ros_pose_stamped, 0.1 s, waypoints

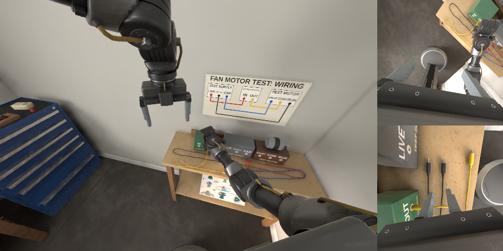R 605 -291 67, -5 -26 -97, -98 18 0, 28. L 457 -26 525, 0 0 -100, 0 -100 0, 110. Camera 134 -18 771, 74 -17 -65, -22 -98 0
right_pose: {position: {x: 0.6046, y: -0.2914, z: 0.0675}, orientation: {x: 0.635, y: -0.762, z: 0.083, w: 0.101}}
right_gripper: {position: 0.0284}
left_pose: {position: {x: 0.4572, y: -0.0255, z: 0.5246}, orientation: {x: 1.000, y: 0.000, z: -0.001, w: 0.000}}
left_gripper: {position: 0.1100}

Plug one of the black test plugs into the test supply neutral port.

right_pose: {position: {x: 0.5896, y: -0.3182, z: 0.0623}, orientation: {x: 0.583, y: -0.802, z: 0.077, w: 0.107}}
left_pose: {position: {x: 0.4567, y: -0.0266, z: 0.5248}, orientation: {x: 1.000, y: 0.000, z: 0.000, w: 0.000}}
